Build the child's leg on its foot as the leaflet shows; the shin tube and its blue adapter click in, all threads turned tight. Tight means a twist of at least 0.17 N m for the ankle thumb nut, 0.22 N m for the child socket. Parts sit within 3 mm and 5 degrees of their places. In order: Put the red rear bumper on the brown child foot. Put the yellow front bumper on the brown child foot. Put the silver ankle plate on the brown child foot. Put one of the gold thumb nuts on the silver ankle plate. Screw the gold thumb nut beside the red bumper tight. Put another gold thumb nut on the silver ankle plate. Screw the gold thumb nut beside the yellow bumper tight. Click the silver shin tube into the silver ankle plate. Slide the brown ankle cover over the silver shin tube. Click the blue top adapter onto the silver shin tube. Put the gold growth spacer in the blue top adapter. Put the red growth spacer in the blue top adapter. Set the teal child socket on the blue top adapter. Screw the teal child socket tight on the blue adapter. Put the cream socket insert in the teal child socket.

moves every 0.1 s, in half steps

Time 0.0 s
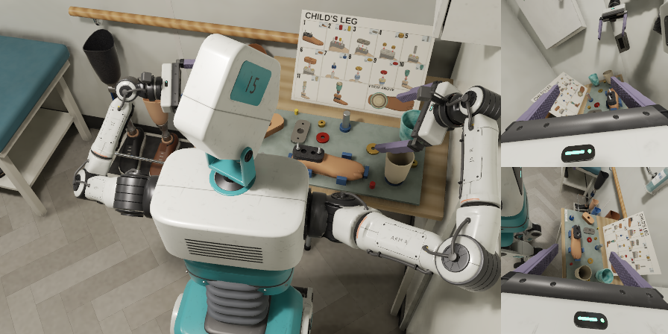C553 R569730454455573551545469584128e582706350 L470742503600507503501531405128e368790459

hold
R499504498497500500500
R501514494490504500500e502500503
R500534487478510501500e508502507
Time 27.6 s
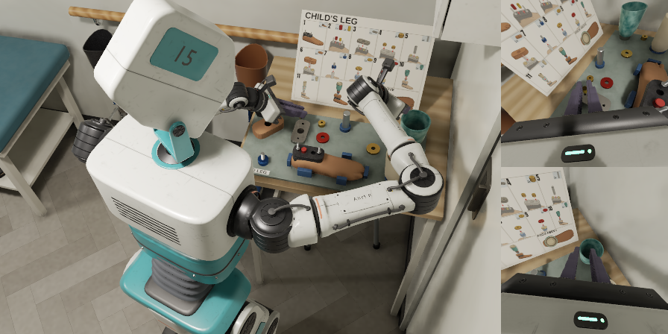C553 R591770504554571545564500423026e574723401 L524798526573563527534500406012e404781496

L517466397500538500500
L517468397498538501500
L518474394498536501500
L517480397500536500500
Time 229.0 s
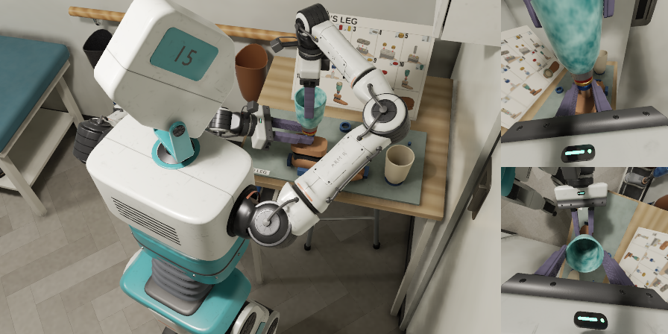C553 R525749490500600500520500598083e557693423 L526781490592537507508500400033e393771506

R500500500500592500500
R500500500500600500500
R500500500500600500500e491480494
R500500500500600500500
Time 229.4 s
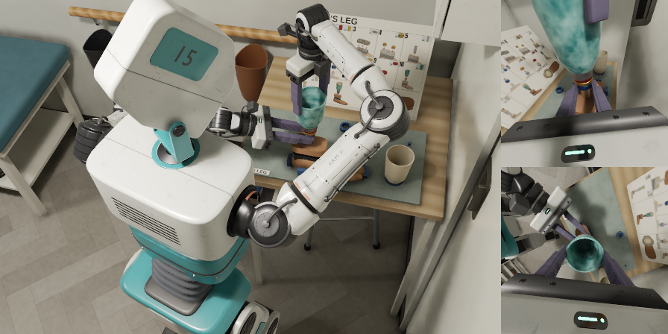C553 R525749490500600500582500557083e556689422 L526781490592537507508500400033e393771506

R500500500500600500500
R500500500499600498500
R500500500499600498500e486476495
R501500502502600499500
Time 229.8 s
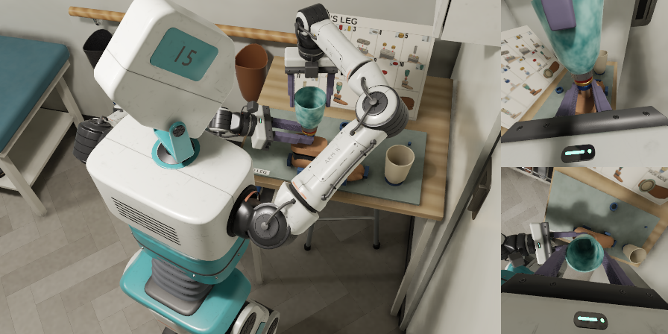C553 R525749490500600499600500494083e554685421 L526781490593537507508500400033e393771506

R500500500502600499500
R500500500500600497500
R500500500499578498500
R500500500499538498500
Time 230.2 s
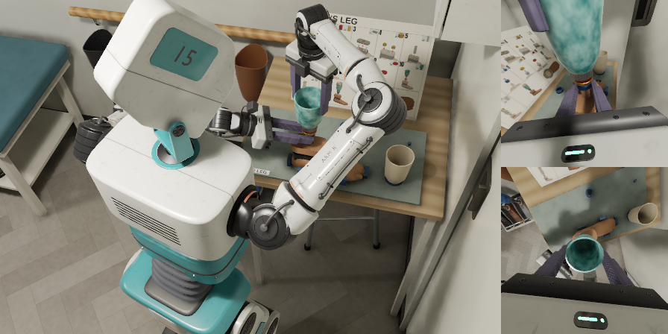C553 R525749490499600500570500429083e552681420 L526781490593537507508500400033e393771506

hold
hold
R502500499500512500500
R502500499500524500500
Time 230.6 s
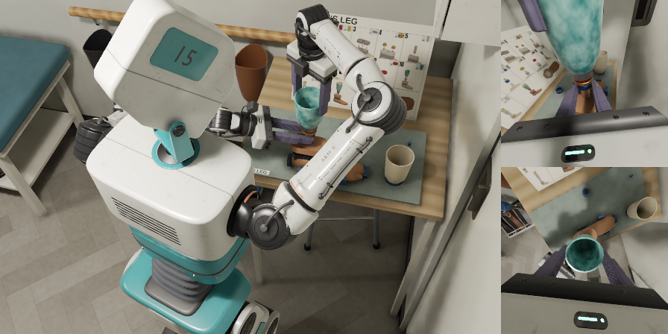C553 R525749490499600500567500425083e551681420 L526781490593537507508500400033e393771506

R500500500499530498500
R500500500499530498500e489486498
R500500500499530498500
R500500500499530498500
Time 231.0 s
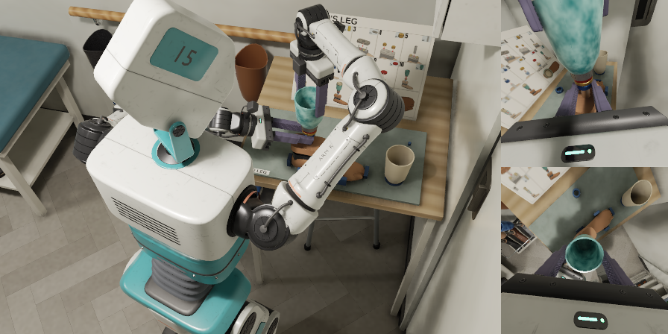C553 R525749490500600500545500411083e550679419 L526781490593537507508500400033e393771506

R500500500500530500500
R502500499500530500500
R500500500500528500500
R500500500499528498500
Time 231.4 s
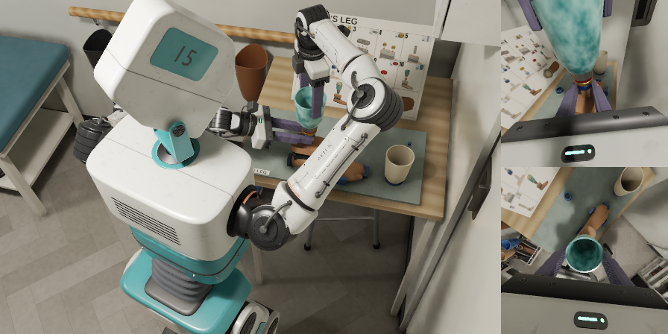C553 R525749490500600500525500403083e549678419 L526781490593537507508500400033e393771506

R500500500499530498500
R500500500500530500500
R500500500500522500500
R500500500500498500500 L500500500500500500500
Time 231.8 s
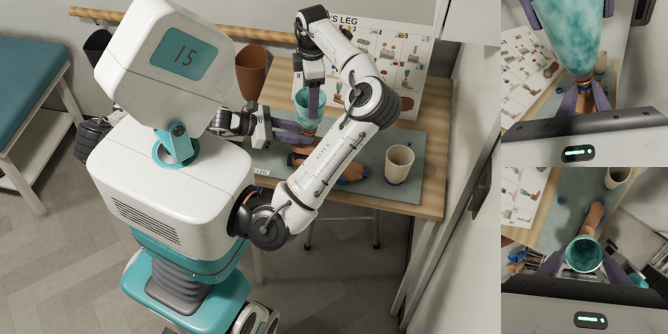C553 R525749490500600500508500400083e548676419 L526781490593537506507500400033e393771506

R500500500500492500500
hold
hold
hold
R500500500500512500500
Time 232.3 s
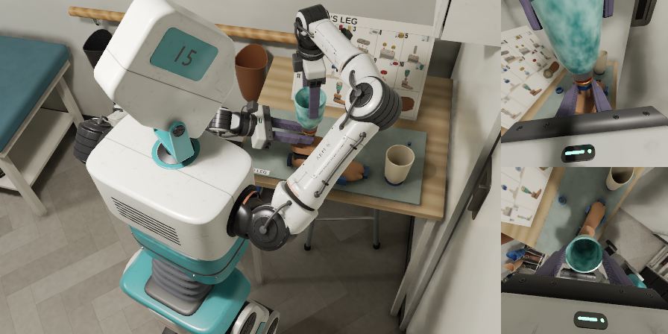C553 R525749490500600500510500401083e548677419 L526781490593537507507500400033e393771506

R500500500500524500500
R500500500500530500500
R500500500500496500500 L500500500500500500500
hold
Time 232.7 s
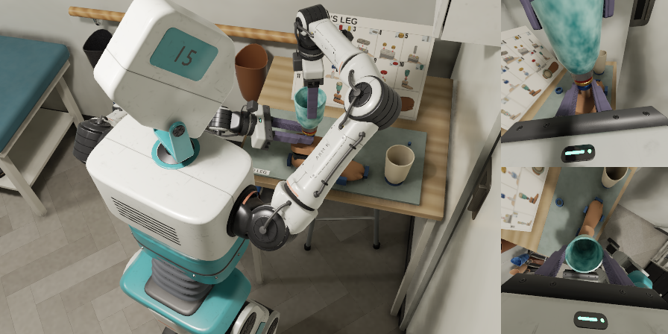C553 R525749490500600500505500400083e548676419 L526781490593537506506500400032e393770507

hold
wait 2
R500500500500502500500
R500500500500506500500
hold
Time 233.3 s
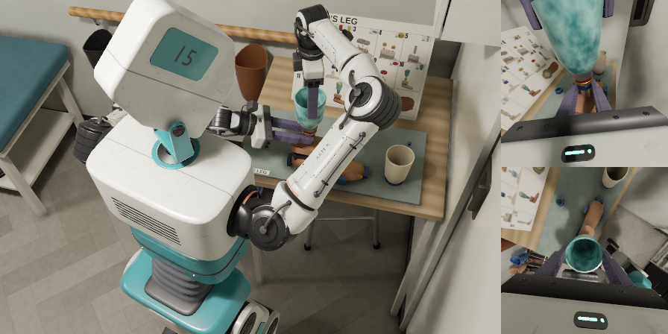C553 R525749490500600500504500400083e548676419 L526781490593537505506500400032e393770507

hold
R500500500500502500514 L500500500500498500524
hold
hold
hold
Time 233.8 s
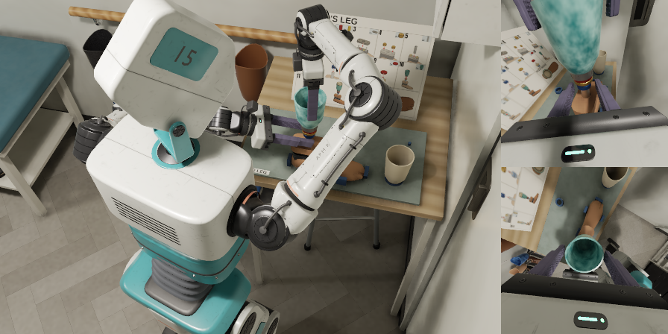C553 R525749490500600500503500400097e548676419 L526781490593537506506500400056e393770507

hold
hold
R500500500500494500500 L494500499
R500500500500464500500 L466500498
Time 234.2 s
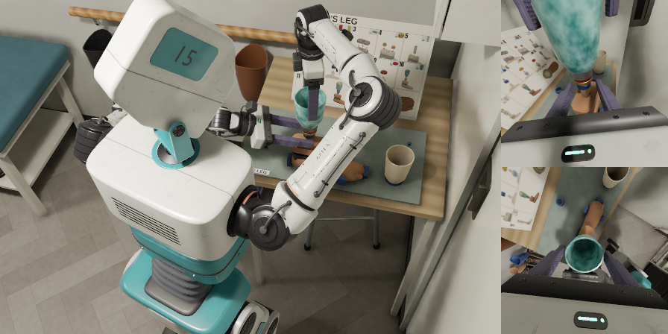C553 R525749490500600500508500400097e548676419 L525781490593537506506500400056e392771507

R500500500500432500500 L436500498
R500500500500416500500 L412500496
R500500500500414500500 L402500493
R500500500500414500500e511514502 L414500495e405488477
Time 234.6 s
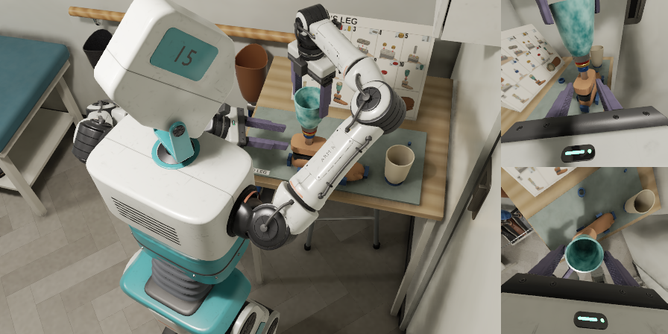C553 R525749490500600500565500424097e551681420 L505781489593537506507500400056e374769505

R500500500501414502500 L432500496e424494472
R500500500500414500500 L453502498e448498477
R500500500500418500500 L473502498e469498486
R500500500500440500500 L489500498e487498492
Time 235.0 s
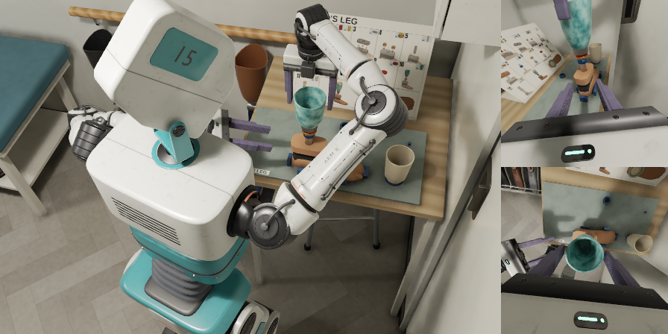C553 R525749490500600500597500477097e553684421 L496781488593537506506500400056e362768500

R502500499500466500500 Le496500498
R500500500500484500500 L500500500
R500500500500494500500
hold
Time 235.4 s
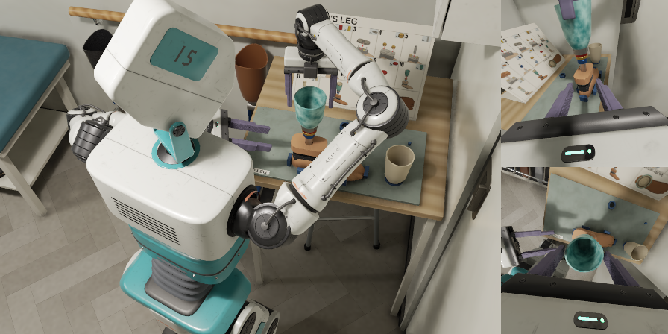C553 R525749490500600500599500488097e554685421 L496781488593537506506500400056e361768499

hold
R500466500
R506432501504502499493
R531424494514508495500
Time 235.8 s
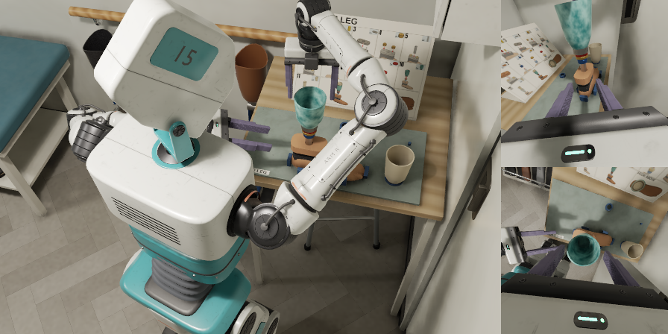C553 R525742490500600501599500488097e553683420 L496781488593537506506500400056e361768499

R562438486520516490500
R587470479523518490500
R599504475524518489500e545514414
R604530475524518489500e547526412
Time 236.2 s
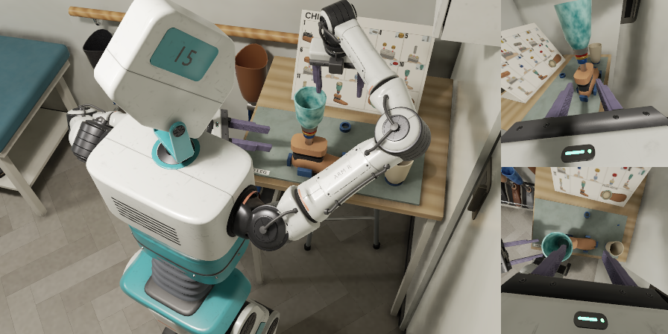C553 R546735485510597520596495473090e560682404 L496781488593537506506500400056e361768499

R599540475524518489500e543538415
R593550477524518489500e540546420
R590556480524518489500e533552425
R586564481524518489500
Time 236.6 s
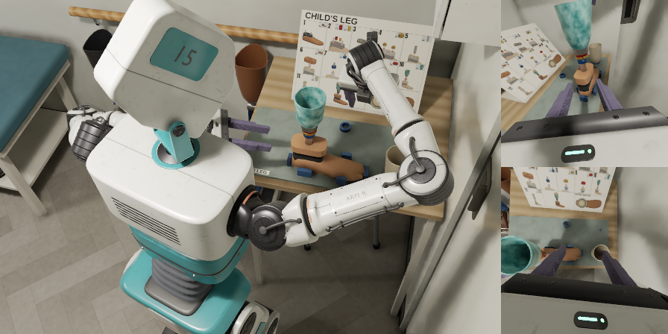C553 R566747480522591536591495459090e569692386 L496781488593537506506500400056e361768499

R583570480525518486500
R576576481525518486500
R568580484524518489500
R559586488524518489500
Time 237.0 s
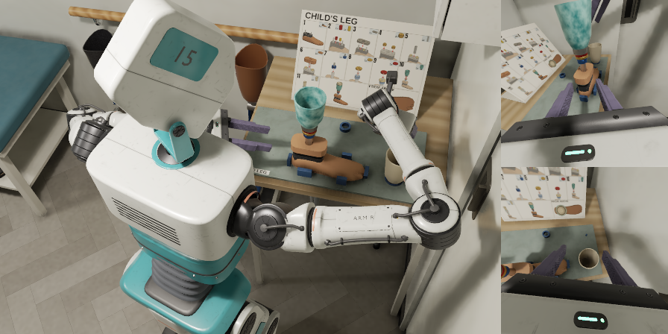C553 R583764477535580548584496446090e573706372 L496781488593537506506500400056e361768499

R550588490524518489500
R532580493522514489500
R519566496517510490500
R510544500511508494500e503528498
